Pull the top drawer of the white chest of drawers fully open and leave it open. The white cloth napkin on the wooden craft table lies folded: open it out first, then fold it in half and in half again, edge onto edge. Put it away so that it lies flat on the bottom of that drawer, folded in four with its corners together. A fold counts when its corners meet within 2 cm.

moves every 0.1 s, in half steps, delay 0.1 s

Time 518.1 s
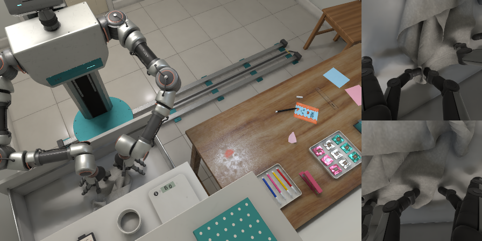C560 R407811340504600502410504456038t500487645i523600632m500543647r477599632e320744344 L433808355480597489402480504001t500511645i523401632m500493644r477401632e492721424

L500502498
hold
Rt500505500m500495501
Rt500505499m500484500
hold
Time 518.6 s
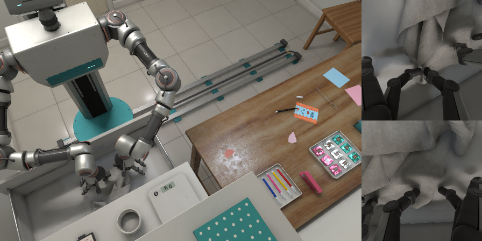C560 R407811340504600502410504456036t500489645i523600632m500543647r477599632e320744344 L433808355480597489402480504001t500511645i523401632m500493644r477401632e491721424

hold
Rt500501500
R500508502
hold
R500508502503500497500
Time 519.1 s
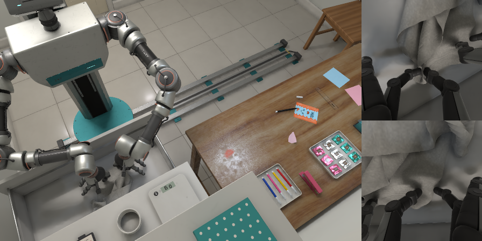C560 R407811340504600501410504456023t500492644i523600632m500533647r477599632e320744344 L433808355480597489402480504001t500511645i523401632m500493644r477401632e491721424

Rm500494501
R501508502
hold
hold
Rm500494500
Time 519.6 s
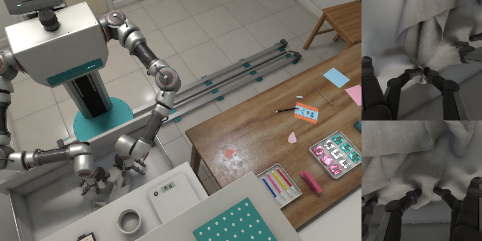C560 R407811340504600502410505456023t500492644i523600632m500532647r477599632e320744344 L433808355480597489402480504001t500511645i523401632m500493644r477401632e491721424

hold
R501508502499500506500
R503508503495500511500
R503506503496500507500m500493500
Rm500491499
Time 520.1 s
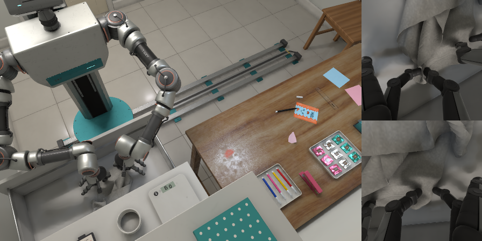C560 R408811340499600499410499456019t500492644i523600632m500530647r477599632e322744344 L433808355480597489402480504001t500511645i523401632m500493644r477401632e491721424

Rm500491499
Rm500491499
Rm500493499
Rm500495500
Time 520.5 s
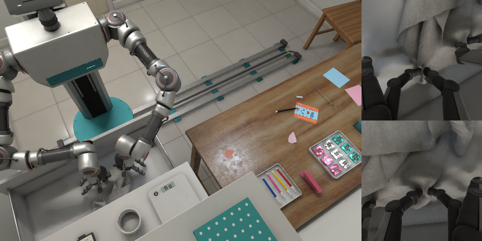C560 R408811340499600499410499456009t500493644i523600632m500520646r477599632e323744345 L433808355479597489402480504001t500511645i523401632m500493644r477401632e491721424

Rm500484496
Rm500484496
Rm500486496
hold
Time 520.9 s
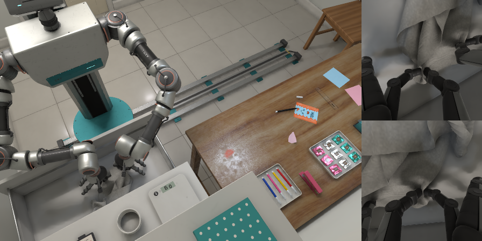C560 R408811340499600499410499456000t500492644i523600632m500510645r477599632e323744345 L433808355480597489402480504001t500511645i523401632m500493644r477401632e491721424

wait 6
R500480502 L501480496500498498500
R500456502502498500500e497476489 L503458495502496499500
R497440503502498499500e491468485 L503446495502496499500
R496438507503496495500 L504444493502494499500
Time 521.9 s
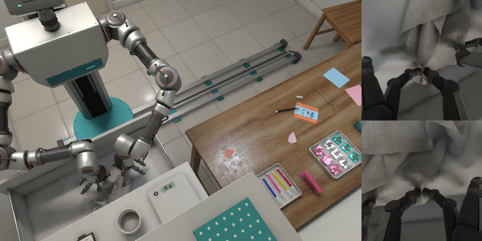C560 R408807340499600500410499456000t500490645i523600632m500508645r477599632e322742343 L434804354480597489402480502001t500511645i523401632m500493644r477401632e492718423

R496438509504494493500 L504444491502494499500
R496438509504496493500 L504446493503494497500
R496438509504496491500 L504444493503496497500
R496438509506494491500 L504444493502496499500
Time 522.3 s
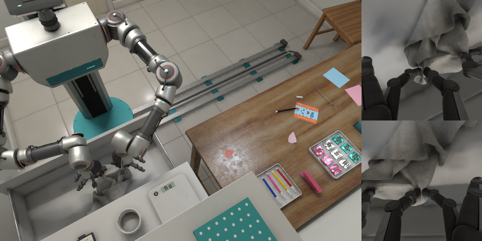C560 R407793342504600502412504453000t500490645i523600632m500508645r477599632e318736341 L435791353482598490402482497001t500511645i523401632m500493644r477401632e492711423

R496442509506494491500 L504448493502494499500
R498448508504494493500e488490497 L504456493502496499500e497468497
R498458508503496495500e489476493 L503464495502496499500
R499468506503498495500 L501470494
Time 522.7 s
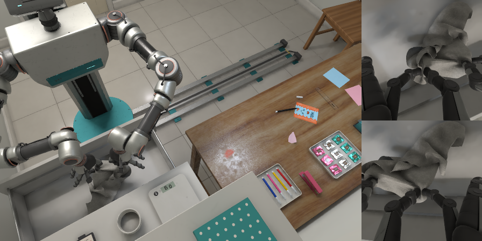C560 R406780344511599505414512450000t500490645i523600632m500508645r477599632e314733340 L436780351484598491402483494001t500511645i523401632m500493644r477401632e492704422

R500480502 L500484498
hold
hold
hold
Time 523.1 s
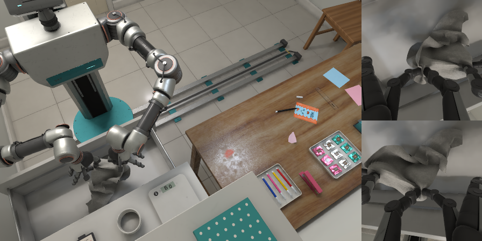C560 R406776345513599507415515449000t500490645i523600632m500508645r477599632e313729339 L436776351485598491402484493001t500511645i523401632m500493644r477401632e492702422

hold
hold
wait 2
R499478496500496498500 L497476503500496500500
R500454492499494496500 L494450507498492500500
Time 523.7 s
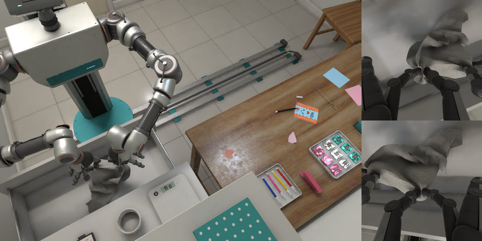C560 R406775345513599507415515449000t500490645i523600632m500508645r477599632e313729339 L436776351484598491402484492001t500511645i523401632m500493644r477401632e492702422

R499440489497494495500 L494436509498492500500
R501434488497492495500 L493432511498492501500
R501432488497492495500 L493430511498490501500
R500434490497492497500 L491430510500490500500
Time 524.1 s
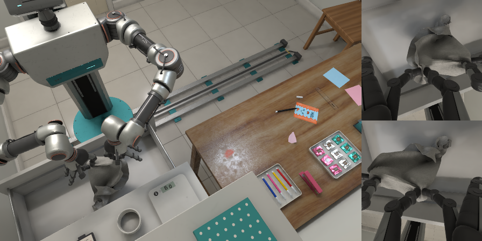C560 R406762342516598506419517444000t500490645i523600632m500508645r477599632e312724338 L434761353485598488402483486001t500511645i523401632m500493644r477401632e493694424

R498432493497494497500 L491430512500492500500
R497432497499494496500 L491430512498492500500
R498432501499494496500 L493430513498494501500e499456512
R495432505497496497500 L493430513498494501500
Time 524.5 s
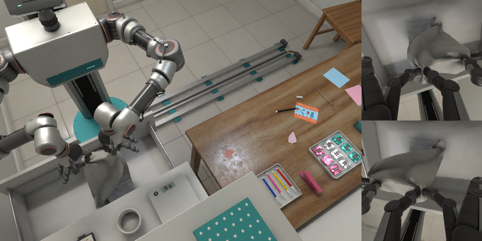C560 R406747341519598505422518440000t500490645i523600632m500508645r477599632e312717336 L432746355486598486404483480001t500511645i523401632m500493644r477401632e494685427

R494432509496496499500 L493430513498494500500
R493434511496496499500e499454498 L492430515
R493436513498496500500e494438499 L492430515500496500500e498474508
R493438513498496500500e492436500 L493434513498496500500e493466513
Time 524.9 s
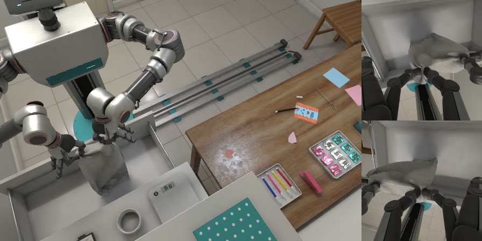C560 R404732343521598503425518437000t500490645i523600632m500507645r477599632e313708336 L431730358486598484404483477001t500511645i523401632m500493644r477401632e494676430

R495444511498498500500e493444502 L493442511498496500500
R495450511498498500500e493446504 L493446511
R496460509499498498500e493460504 L494456509500498500500
R497470505 L497468505
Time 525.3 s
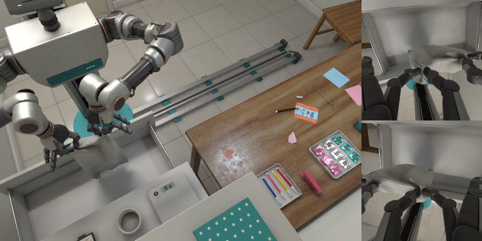C560 R403720346521598501426517435000t500490645i523600632m500507645r477599632e311695336 L429718361487598482405483474001t500511645i523401632m500493644r477401632e492669432

R498484501 L500484502500498500500
L500496502
hold
hold
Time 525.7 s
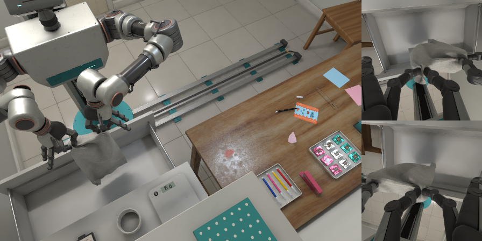C560 R402717346522598501426518435000t500490645i523600632m500507645r477599632e310692337 L429715362487598482405483473001t500511645i523401632m500493644r477401632e492666433

hold
hold
hold
hold
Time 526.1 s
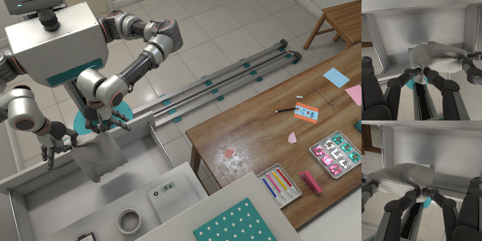C560 R402717346522598501426518435000t500490645i523600632m500507645r477599632e310692337 L429715362487598482405483473001t500511645i523401632m500493644r477401632e492666433

hold
hold
hold
hold
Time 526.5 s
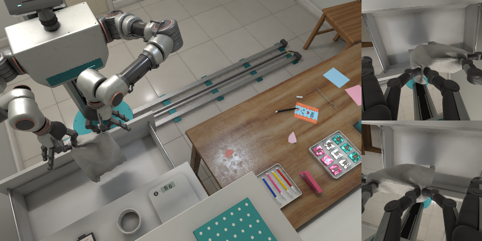C560 R402717346522598501426518435000t500490645i523600632m500507645r477599632e310692337 L429715362487598482405483473001t500511645i523401632m500493644r477401632e492667433

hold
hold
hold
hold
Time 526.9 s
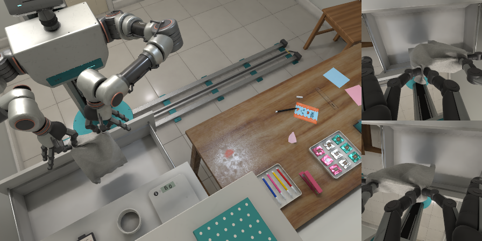C560 R402717346522598501426518435000t500490645i523600632m500507645r477599632e310692337 L429715362487598482405483473001t500511645i523401632m500493644r477401632e492667433

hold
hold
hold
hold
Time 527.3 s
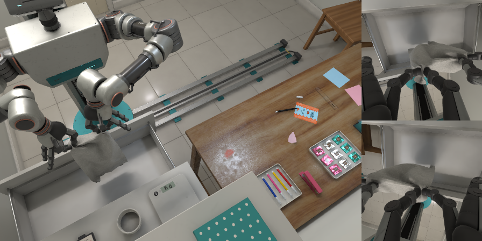C560 R402717346522598501426518435000t500490645i523600632m500507645r477599632e310692337 L429715362487598482405483473001t500511645i523401632m500493644r477401632e492667433

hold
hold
R496504509505504497500 L496504507
R490510516510508492500 L492510515
R485512521514508487500 L489514520502500500500
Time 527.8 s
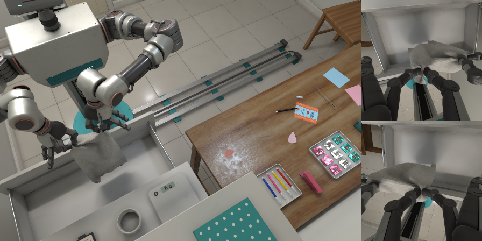C560 R402718348523597503425520437000t500490645i523600632m500507645r477599632e310693337 L428715363487598482405483473001t500511645i523401632m500493644r477401632e492667433

R482516522515510487500 L486514523
R482516524515512487500 L488516524502500500500
R484516525515510487500 L488516524504500501500
R484516525516510485500 L488514524
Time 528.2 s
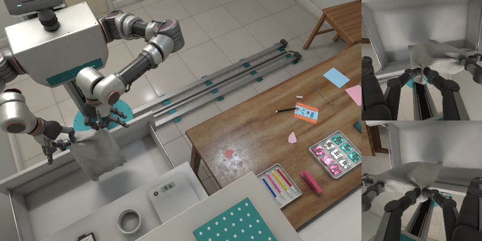C560 R398721353534594511423534446000t500490645i523600632m500507645r477599632e301698337 L426719368487598484405483473001t500511645i523401632m500493644r477401632e493667434

R484516523516510485500e450518512 L490512522501500502500
R484516523515510487500e440486518 L491512518
R484516523515510487500e436456525 L492512517502500500500
R485512521515510489500e442450527 L492510517504500501500
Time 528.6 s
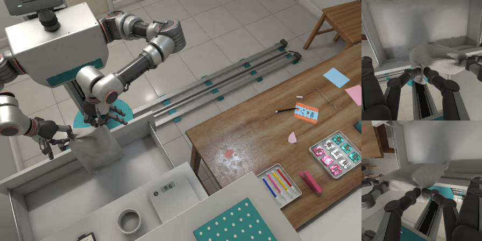C560 R395725358544588519423548457000t500490645i523600632m500507645r477599632e289700340 L423721372486598485406482473001t500511645i523401632m500493644r477401632e495668435

R485510517513508491500e451460525 L492510515
R491508512510506492500e464470520 L493508511
R493508511508506494500e473478516 L496506509
hold
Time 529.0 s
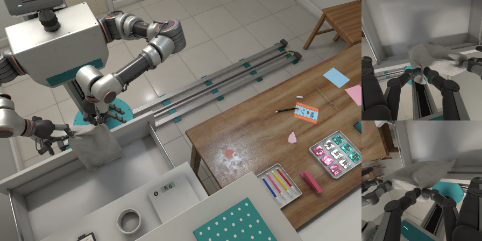C560 R393727362550583524425556465000t500490645i523600632m500507645r477599632e279691345 L422723375485598486406482472001t500511645i523401632m500493644r477401632e495669435

R498500501 L500502502
hold
L500500500
R500500500
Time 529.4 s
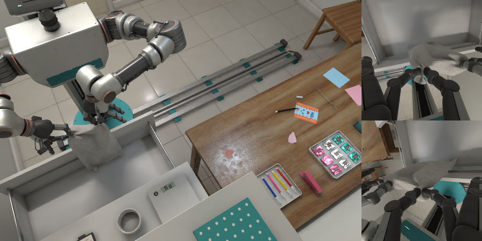C560 R392727362552582524425557467000t500490645i523600632m500507645r477599632e277690346 L422724375485598486406482472001t500511645i523401632m500493644r477401632e495669435

hold
hold
hold
hold
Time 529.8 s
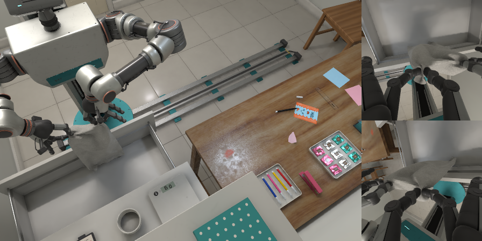C560 R392727362552582524425557467000t500490645i523600632m500507645r477599632e277690346 L421724376485598486406482472001t500511645i523401632m500493644r477401632e495669435

hold
hold
hold
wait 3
R498516501499496498500 L498514500
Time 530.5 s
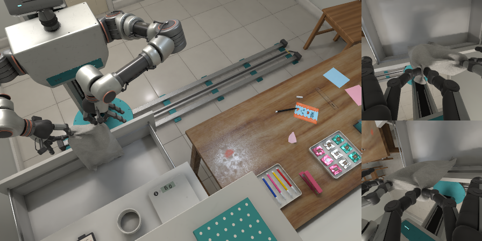C560 R392727362552582524425557467000t500490645i523600632m500507645r477599632e277690346 L421724376485598486406482472001t500511645i523401632m500493644r477401632e495669435

R498534501497494497500 L498528501
R504540501494492499500 L508528502
R514536503494490501500 L523520506
R527524509494492501500 L533512508
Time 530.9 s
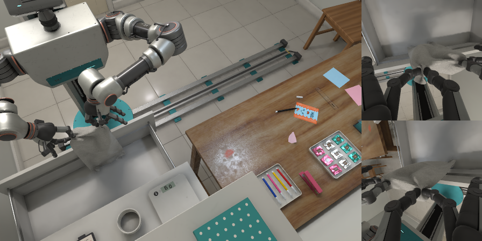C560 R393734363552582524427557462000t500490645i523600632m500507645r477599632e277692346 L422729376485598486406482472001t500511645i523401632m500493644r477401632e496671435

R537510507494492501500 L535506507
R540504504492492500500 L535506500
R538504495492492500500 L533508492
R533504483491494502500 L530510481499500498500
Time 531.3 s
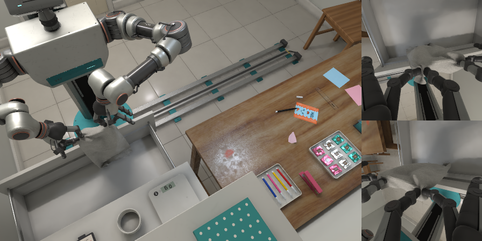C560 R401736364550584523430554454000t500490645i523600632m500507645r477599632e285693342 L430730377485598486406482472001t500511645i523401632m500493644r477401632e501674439

R529506474491496502500 L523510475497500497500
R524506469492496500500e529492493 L519510472e499502498
R523506466492494500500 L519510472496500499500
R523504466491496502500 L521512472
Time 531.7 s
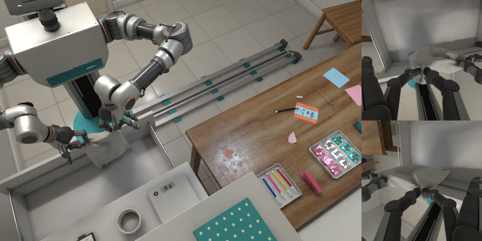C560 R407738358548585520431551448000t500490645i523600632m500507645r477599632e293692340 L435733371486598485405483473001t500511645i523401632m500493644r477401632e502675439

R523506466491496502500 L521512472497500497500
R522504468491496502500 L518510476
R518504476494496501500 L514508479
R510502486 L509504488498500500500
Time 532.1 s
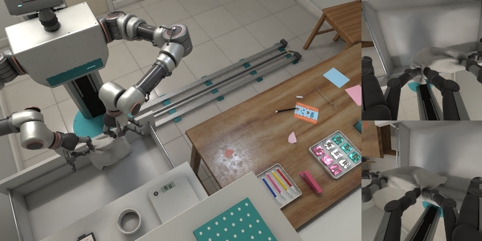C560 R412739351546587516433546442000t500490645i523600632m500507645r477599632e298691338 L440735365487598483405483473001t500511645i523401632m500493644r477401632e502677438

L503502497
hold
hold
hold
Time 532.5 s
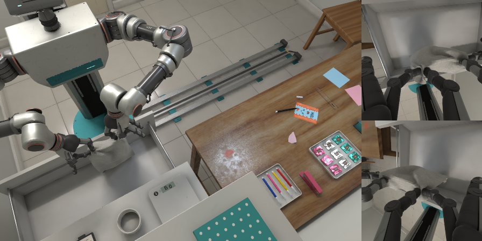C560 R413739350546587516433546442000t500490645i523600632m500507645r477599632e300692338 L440736364488598482405483473001t500511645i523401632m500493644r477401632e502678438

hold
hold
hold
hold
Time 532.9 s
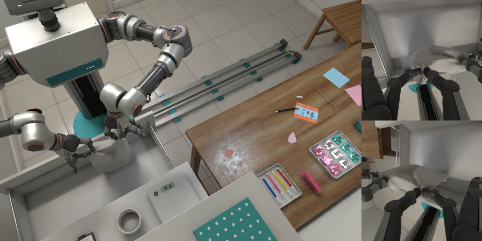C560 R413739350546587516433546442000t500490645i523600632m500507645r477599632e300692338 L440736364488598482405483473001t500511645i523401632m500493644r477401632e502678438

hold
hold
hold
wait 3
R507512487496500501500 L507512487498500500500
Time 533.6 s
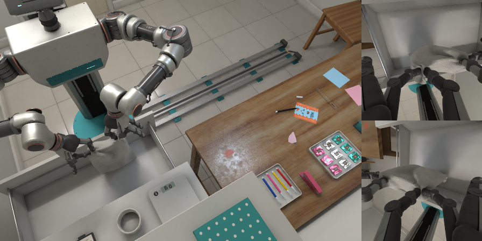C560 R412739350546587516433546442000t500490645i523600632m500507645r477599632e300692338 L440736364488598482405483473001t500511645i523401632m500493644r477401632e502678438

R514526477491498504500 L512526476497500497500
R518532469491498504500 L515534471495498497500
R518530469491500504500 L515534471494498499500
R517530471491500504500 L515532473494500499500
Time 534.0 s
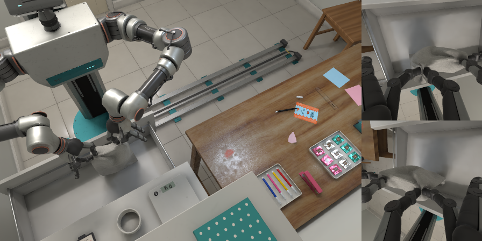C560 R415743345544589512433542439000t500490645i523600632m500507645r477599632e303693337 L443740360489597480405484473001t500511645i523401632m500493644r477401632e501680436

R517530471489500501500 L515530471495500497500
R518532469489500501500 L515532471495500497500
R515532471491498504500e521504497 L515532473495500497500
R514526475491498504500 L514528477495500497500
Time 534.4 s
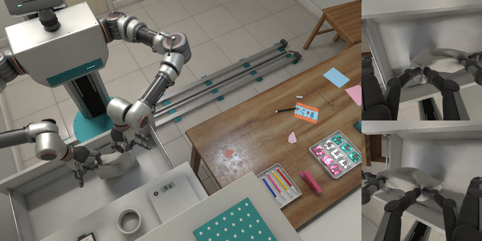C560 R419750339542590506432536436000t500490645i523600632m500507645r477599632e308696336 L446747354491597476405485474001t500511645i523401632m500493644r477401632e501684434

R512520478 L511522480
R507512489496500501500 L505512489
hold
L500500500498500500500
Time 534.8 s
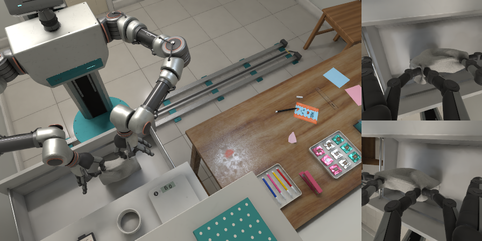C560 R421755335541591503432532434000t500490645i523600632m500507645r477599632e312696336 L449752350492596474404486474001t500511645i523401632m500493644r477401632e500687432

hold
hold
hold
R507514489494502499500 L507512487495498497500
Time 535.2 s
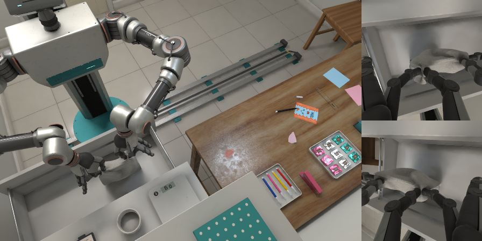C560 R421755334540591502432531433000t500490645i523600632m500507645r477599632e312696336 L449752350492596474404486474001t500511645i523401632m500493644r477401632e500687433

R514526477488504499500 L514524477489498493500
R517532471484502498500 L515532471487498493500
R517532473484502498500 L516532469487498493500e494506492
R515532473484504498500 L516532469487500493500e494506492
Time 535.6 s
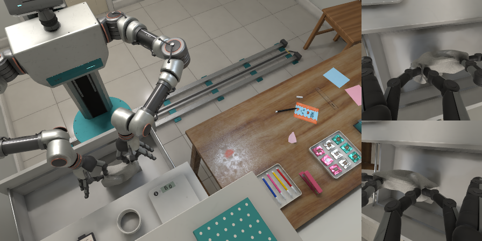C560 R424759330541591494432527432000t500490645i523600632m500507645r477599632e314699336 L451757345497595468404488474001t500511645i523401632m500493644r477401632e500689432

R515530471482504498500 L516532469487500493500
R515532473482502498500 L517532471487498493500
R517532473484502498500e517516498 L515532471487498493500
R514528475486504499500 L513528474487498493500
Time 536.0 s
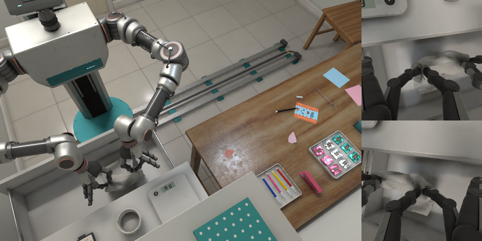C560 R427766324542589482430519431000t500490645i523600632m500507645r477599632e318703336 L455764338502591459404491474001t500511645i523401632m500493644r477401632e498691429

R511524480488502499500 L512522478489498493500
R507514489 L507512487
R503504497496500499500 L503504497498500500500
hold
